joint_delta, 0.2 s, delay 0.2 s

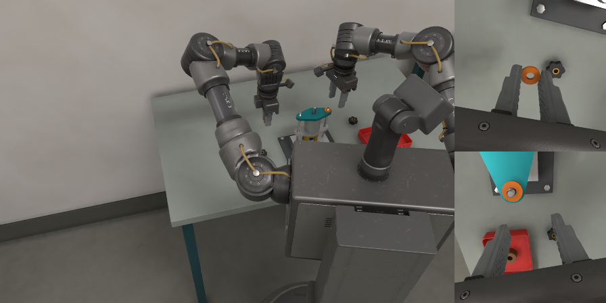R joints 120 -10 -120 71 -66 40 -129, 559 20 200, 0 0 -100, 86 51 0, 48. L joints 117 32 -122 108 -67 16 93, 513 256 125, 1 0 -100, -94 -34 -1, 21. Torso joints 684. Base. Camera -578 223 1172, 66 11 -74, 12 -99 -4

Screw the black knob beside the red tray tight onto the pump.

R390530422414540452496500 L558406584499457594602492
